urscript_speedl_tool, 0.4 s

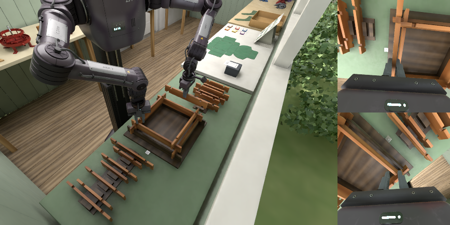R -115 693 582, 0 100 0, -97 0 -26, 22. L 137 672 779, 0 100 1, -53 0 -85, 9. Base. Camera 850, 4 73 68, 100 -5 0

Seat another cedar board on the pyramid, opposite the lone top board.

speedl(in_tool([0.133, 0.096, 0.046, 0.02, 0.00, -0.71]), a=5) # right
rq_move(203) # right
speedl(in_tool([-0.043, 0.109, 0.020, 0.00, 0.00, 0.02]), a=5) # left
rq_move(255) # left
set_base([0.000, 0.000, 0.000])
